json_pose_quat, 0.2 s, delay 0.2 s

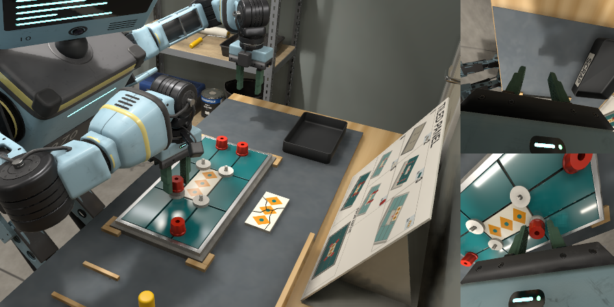R 449 -69 68, 0 0 -100, -28 -96 0, 39. L 433 347 121, 1 1 -100, 100 -8 1, 47. Base. Camera 874 -727 666, -34 76 -55, 90 44 4
{"right": {"position": [0.449, -0.069, 0.068], "rotation": [0.001, -0.990, 0.142, 0.000], "gripper": 0.039}, "left": {"position": [0.433, 0.347, 0.121], "rotation": [0.000, -0.735, -0.678, -0.005], "gripper": 0.047}, "base": [0.000, 0.000, 0.000]}

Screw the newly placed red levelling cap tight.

{"right": {"rotation": [0.001, -0.943, -0.332, 0.001]}}
